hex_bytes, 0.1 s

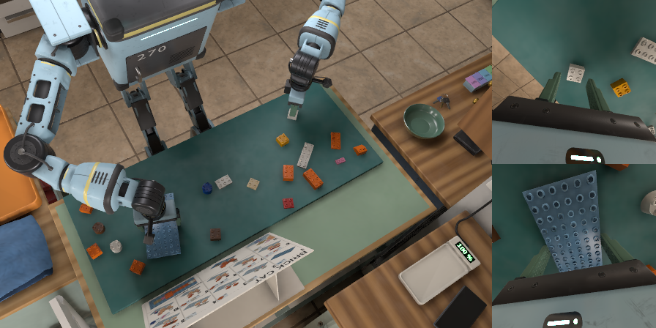R -200 1180 415, 0 100 2, -98 1 -20, 94. L 217 1155 835, 0 100 1, -25 1 -97, 49. Base. Camera 2019, 4 88 47, 100 -4 0

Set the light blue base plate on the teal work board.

76372D7AF7FF8027AC3ED8008008008008008008DE800800800
